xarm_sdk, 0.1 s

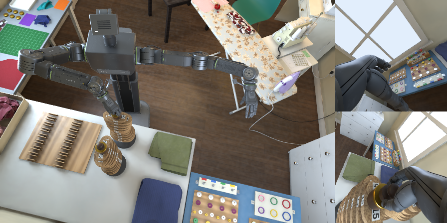R 406 44 497, -1 -1 -100, 69 73 -1, 31, tips 11 18 104, 20 60 105, 5 61 105, -8 34 50, -18 34 45. L 400 756 560, 30 3 -95, -95 -9 -30, 81, tips 13 10 103, 18 -89 104, 3 -90 105, -11 -90 102, -24 -88 86. Base. Camera 896 247 1569, -42 7 -90, 0 100 8
right.set_servo_cartesian([405.7, 43.7, 497.3, -179.4, -0.1, 136.7])
right.set_gripper_position(322)
right.move_thumb(11.4, 17.7, 104.2)
right.move_index(20.3, 60.4, 105.1)
right.move_middle(5.2, 61.3, 105.1)
right.move_ring(-8.2, 33.9, 49.8)
right.move_little(-17.8, 33.6, 45.1)
left.set_servo_cartesian([399.8, 755.9, 560.3, -162.4, -0.1, -84.9])
left.set_gripper_position(850)
left.move_thumb(12.7, 10.3, 103.3)
left.move_index(17.7, -89.0, 104.3)
left.move_middle(3.3, -89.5, 105.2)
left.move_ring(-10.5, -90.1, 102.1)
left.move_little(-23.7, -87.9, 85.7)
base.move(0.0, 0.0, 0.0)

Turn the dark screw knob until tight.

right.set_servo_cartesian([407.1, 44.5, 498.7, -179.8, -0.2, 99.9])
right.set_gripper_position(161)
right.move_thumb(14.8, 40.2, 97.8)
right.move_index(18.6, 50.1, 102.7)
right.move_middle(5.2, 50.3, 101.1)
right.move_ring(-8.2, 34.0, 48.4)
right.move_little(-17.6, 33.6, 44.0)
left.set_servo_cartesian([399.7, 756.0, 560.4, -162.4, 0.0, -84.9])
base.move(0.1, 0.1, 0.0)
